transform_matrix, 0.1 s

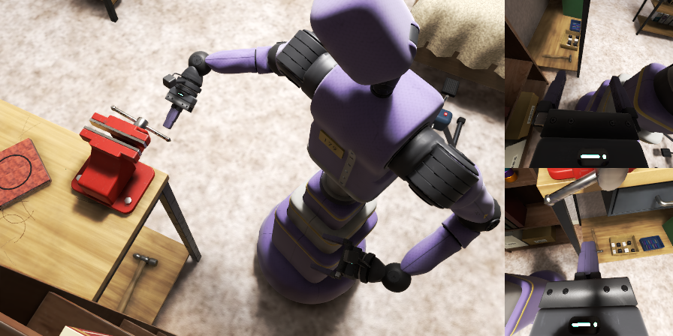R 252 -410 842, 87 26 -41, 32 -95 7, 0. L 182 94 792, 36 -86 -36, -91 -40 5, 68. Camera 475 165 1819, -28 -31 -91, -75 67 0
right matrix: 0.370 0.319 0.872 0.252 0.193 -0.945 0.264 -0.410 0.909 0.071 -0.412 0.842; gripper: 0.000
left matrix: 0.190 -0.915 0.357 0.182 -0.311 -0.401 -0.862 0.094 0.931 0.053 -0.361 0.792; gripper: 0.068

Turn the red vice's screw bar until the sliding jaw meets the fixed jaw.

right matrix: 0.397 0.236 0.887 0.263 0.110 -0.972 0.209 -0.416 0.911 0.015 -0.412 0.847
left matrix: 0.189 -0.915 0.357 0.182 -0.310 -0.401 -0.862 0.094 0.932 0.052 -0.360 0.792
